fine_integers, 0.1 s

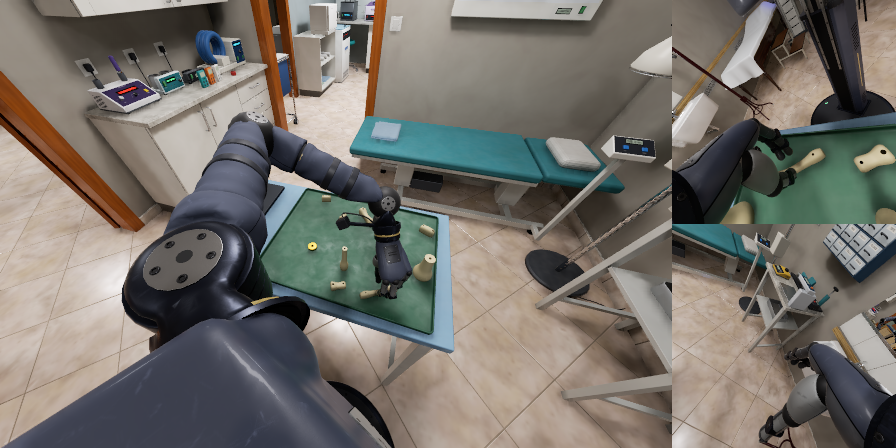R 383 -492 285, 0 0 -100, 99 -17 0, 96, tips 15 -12 123, 21 106 124, 4 106 125, -13 107 122, -28 104 102. L 365 200 53, 0 0 -100, 45 89 0, 18, tips 15 -30 124, 24 -63 126, 7 -64 125, -10 -40 66, -21 -39 59. Base. Head 51 48. Camera 100 61 591, 43 52 -74, 77 -63 0
38320,-49230,28460,-24022,-20233,-56,9600,1494,-1206,12306,2111,10566,12424,395,10633,12532,-1254,10669,12162,-2815,10436,10223,36540,19959,5268,-7309,-30527,9,1824,1519,-3007,12394,2369,-6311,12555,667,-6351,12522,-977,-4028,6597,-2137,-3901,5933,0,0,0,8838,8307

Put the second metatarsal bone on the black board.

38316,-49262,28461,-24005,-20246,-73,9600,1492,-1200,12307,2112,10562,12425,393,10631,12533,-1256,10666,12164,-2816,10434,10224,36549,19953,4459,-7305,-30529,4,2214,1519,-2807,12394,2369,-6511,12555,667,-6551,12522,-975,-4031,6543,-2111,-3902,5933,3,-3,2,8821,8308
